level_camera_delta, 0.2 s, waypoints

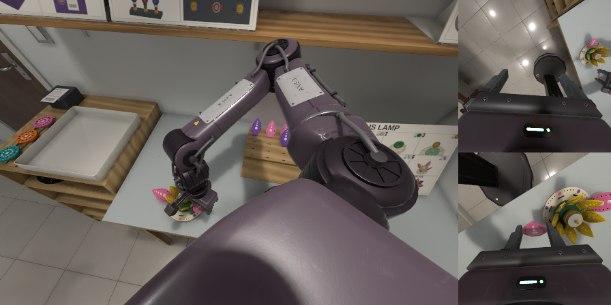R -90 586 207, 0 100 -5, -84 3 54, 50. L -461 293 -8, 0 100 0, 71 0 71, 110. Base. Head -45 54. Camera 715, 0 81 59, 100 0 0

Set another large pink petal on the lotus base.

R457507462499466502490 L499500499500500500500 B500500500 E500500
